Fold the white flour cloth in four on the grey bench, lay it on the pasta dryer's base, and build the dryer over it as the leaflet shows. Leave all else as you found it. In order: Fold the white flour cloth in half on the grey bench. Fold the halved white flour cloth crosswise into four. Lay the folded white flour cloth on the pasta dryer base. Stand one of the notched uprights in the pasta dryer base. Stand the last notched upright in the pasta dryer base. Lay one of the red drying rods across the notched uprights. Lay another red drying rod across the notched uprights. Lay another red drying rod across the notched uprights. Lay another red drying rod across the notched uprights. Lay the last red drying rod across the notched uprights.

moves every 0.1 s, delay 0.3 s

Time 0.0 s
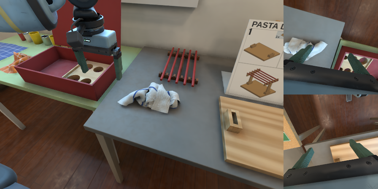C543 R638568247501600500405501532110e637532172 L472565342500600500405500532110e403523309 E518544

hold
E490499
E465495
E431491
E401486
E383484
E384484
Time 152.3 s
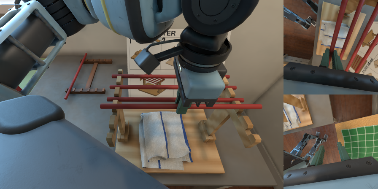C550 R616563250482598511598518500040e632538173 L525570297500600500501500600011e460529335 E531550

hold
hold
hold
L500500500500500500515
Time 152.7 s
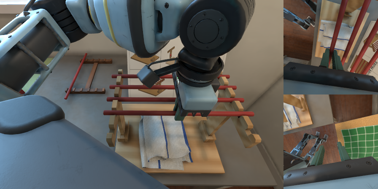C550 R616563250482598511598518500040e632538172 L526576297500600500501500600011e460533336 E531550

hold
hold
hold
L500492500
L500476500e501484497
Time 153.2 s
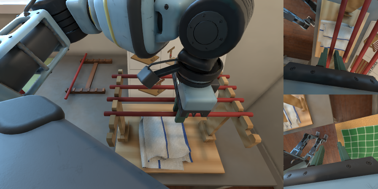C550 R616563250482598511598518500040e632538172 L526576297500600500501500600026e460533336 E531550

L493465506500498500500e492479497
L480465518500494500500e476479499
L467476531500491501500e456481501
L458490540500489500500e443492502
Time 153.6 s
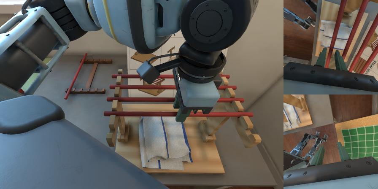C550 R616564250482598511598518500040e632538172 L526569298500600500501500600026e459528335 E531550

L453502543500488500500e441506501
L451507544500487500500e440513498
L452505544500487500500
L452505544501487501500
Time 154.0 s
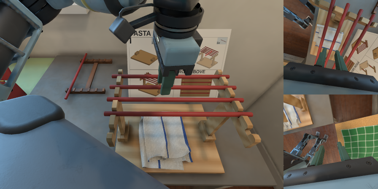C550 R616564250482598511598518500040e632538173 L511561311500600500487500599026e437525336 E531550

L452506543501487501500
L452506543500487501500
L453506544500487500500e462509484
L453507544501487500500
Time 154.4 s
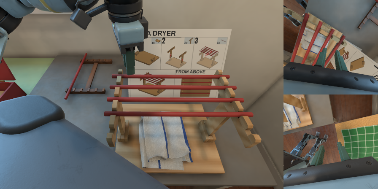C550 R616564250482598511598518500040e632538172 L490564330500600500467500595026e413531332 E531550

L453510543501484500500
L453515541501480501500
L454520540501476501500
L454524540501474501500
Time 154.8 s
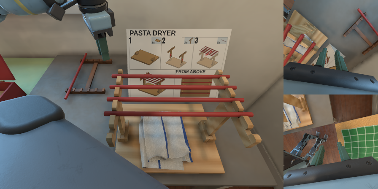C550 R616563250482598511598518500040e632538172 L469566349500600500449500586026e398536325 E531550

L455526539501473500500
L455526539501473500500e489505493
L455525539501473500500e494503495
L455525539501473500500
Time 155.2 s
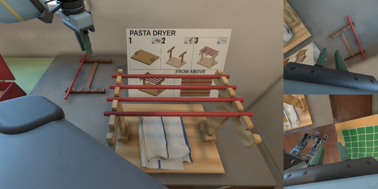C550 R616563250482598511598518500040e632538172 L449575366499600500422500563026e390541320 E531550

L457525537501474501500
L461523534501476501500
L469518528501480500500
L480512520501487500500
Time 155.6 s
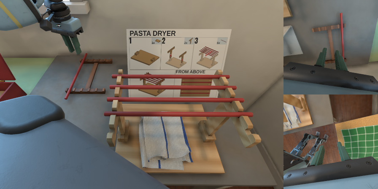C550 R616564250482598511598518500040e632538173 L429587383500600500404500527026e389543319 E531550

L490506512501493500500
L497502505
hold
L501500500
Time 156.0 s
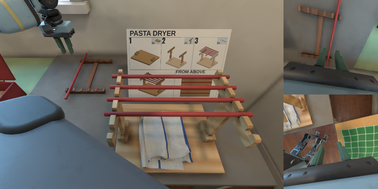C550 R616564250482598511598518500040e632538172 L417594393500600500400500502026e392544321 E531550

hold
L500507500
L501519500
L501531500
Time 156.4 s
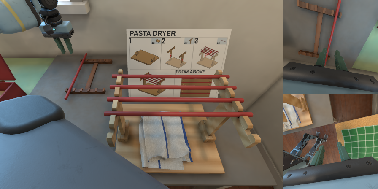C550 R616564250482598511598518500040e632538173 L416594394500600500400500500026e392544321 E531550

L501539500
L501540500
L501536500
L500532500
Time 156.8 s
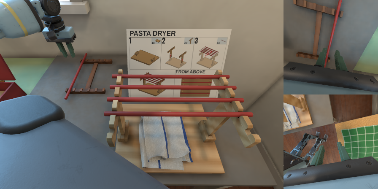C550 R616564250482598511598518500040e632538173 L417603394500600500400500500026e392548321 E531550

L500528500
L500524500
L500522500e504504503
L500516500
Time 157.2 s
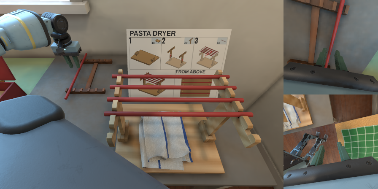C550 R616564250482598511598518500040e632538173 L417619394500600500400500500026e393552322 E531550

L500507500
hold
hold
L500500500500500500474
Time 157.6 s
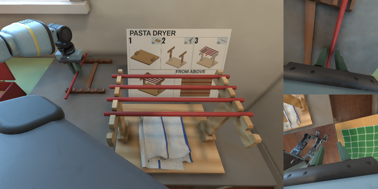C550 R616563250482598511598518500040e632538172 L417627394500600500400500500026e394553322 E531550

hold
hold
hold
hold
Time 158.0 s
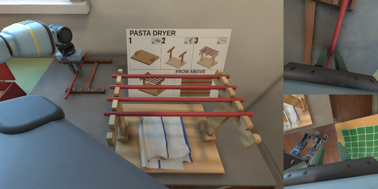C550 R616563250482598511598518500040e632538173 L417627394500600500400500500012e394553323 E531550

hold
L500497500
L500483500
L502468498500501500500
L513458486499503500500
L524455474499504500500
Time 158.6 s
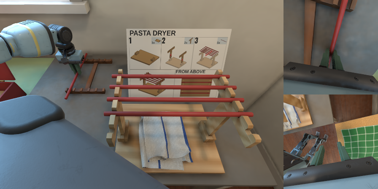C550 R616563250482598511598518500040e632538172 L417626394500600500400500501011e394552322 E531550

L532458465500505500500
L536463460500506500500
L537466459499507500500
L538465459498507500500
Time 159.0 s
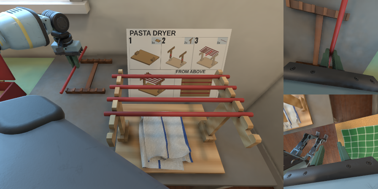C550 R616563250482598511598518500040e632538172 L424608386500600500400500505011e387547317 E531550

L538465459499507500500e500491501
L539465458499507499500e503490503
L538465458499506499500e507491506
L538466458499506500500e512491511
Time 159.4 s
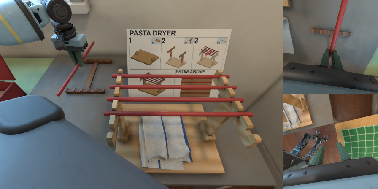C550 R616563250482598511598518500040e632538172 L440592369499600500401499515011e385544315 E531550

L539465458499507500500e517489514
L539466458499508500500e522487515
L542471457499512500500e527487519
L544478456499517500500e532485520
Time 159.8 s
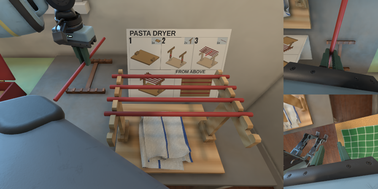C550 R616563250482598511598518500040e632538173 L456578351499600501403499524011e390540319 E531550

L547485455499523500500
L549491455499529499500
L549496455499531499500
L549496455499531499500e556487517
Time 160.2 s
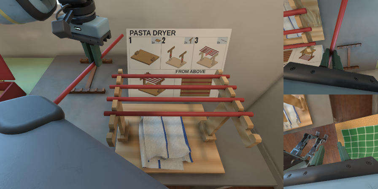C550 R616563250482598511598518500040e632537173 L474566333499600501410499544011e403534328 E531550

L550495455499531500500e561486514
L550495455499531500500e565486509
L549496456499530500500
L548495456499531499500
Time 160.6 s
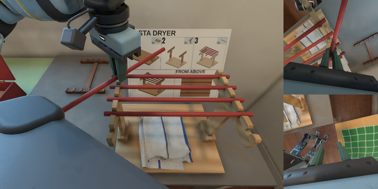C550 R616564250482598511598518500040e632538173 L495564313500600500439500579011e427528335 E531550

L544498459499530499500
L539502464500527499500
L526512476500517499500
L512520488
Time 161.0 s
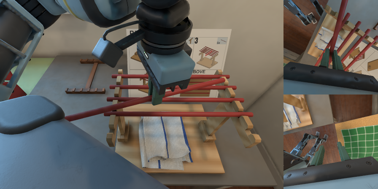C550 R616564250482598511598518500040e632538173 L515562295499600500481500598011e456525335 E531550

L504516497
hold
L500500500500500500500
hold
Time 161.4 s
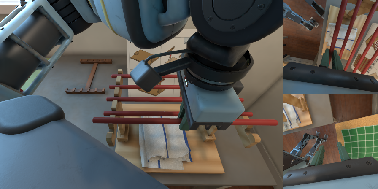C550 R616564250482598511598518500040e632538173 L525567286500600500501500600011e466528333 E531550

L499501500
L500507501e499500500
L501515501
L501518501500499501500
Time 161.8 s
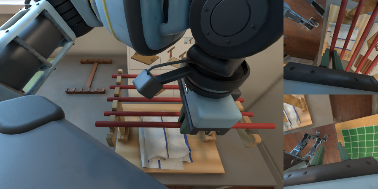C550 R616564250482598511598518500040e632538173 L525568286500600500501500600011e466528333 E531550

L501516500
L501510500
hold
hold
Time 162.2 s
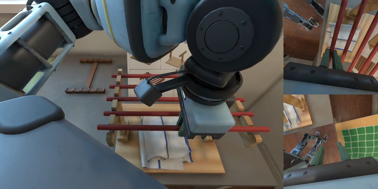C550 R616563249482598511598518500040e632537172 L525573286499600500500500600011e466530334 E531550

hold
L500500500500500500517
hold
hold
hold
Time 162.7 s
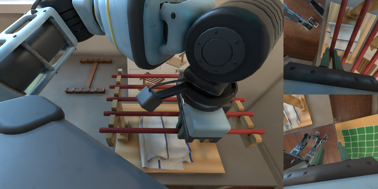C550 R616563249482598511598518500040e632537172 L526575286499600500501500600011e466531334 E531550

L500492500
L500478500
L497467503
L491465508500499500500e488479498
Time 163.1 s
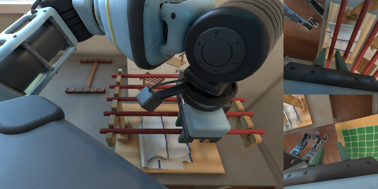C550 R616563249482598511598518500040e632537172 L526575286499600500501500600028e466530334 E531550

L480472518500497500500e469476501
L468486530500495500500e452485505
L459496538500493500500
L456500540500493500500
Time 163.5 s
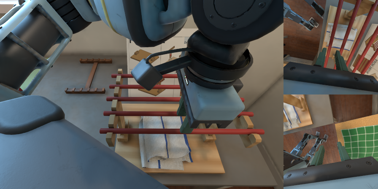C550 R616563250482598511598518500040e632537173 L523562288500600500499500600028e460522333 E531550

L456501540500494500500
L457500539500494500500
L458499539500493501500e446510493
L457499539501493501500
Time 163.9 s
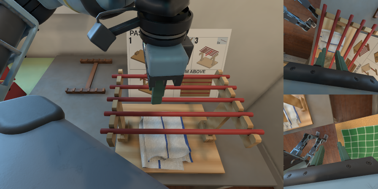C550 R616563250482598511598518500040e632538172 L506560304500600499490501599028e435525335 E531550

L457500539501493500500
L457502539500493500500
L457503539500492501500
L457505538501491501500
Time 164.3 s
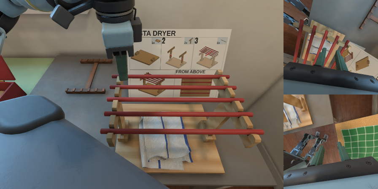C550 R616564250482598511598518500040e632538172 L487560321500600500480500598028e412531331 E531550

L457507538501490500500
L457508538500490500500
L458508537500490501500
L460508535501491501500
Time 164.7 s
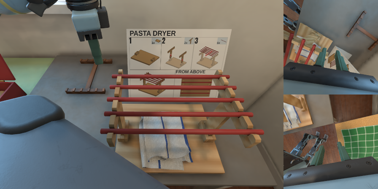C550 R616564250482598511598518500040e632538172 L468562338500600500468500595028e396537324 E531550

L466507530501492500500
L475505522501494500500
L485503514
Re499500500 L495501505500499501500e498497498
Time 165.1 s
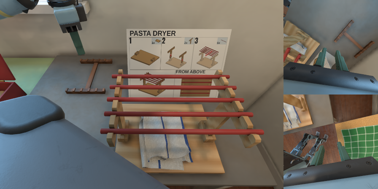C550 R616564250482598511598518500040e632538172 L450565353500600500455500589028e388540318 E531550

hold
hold
hold
hold
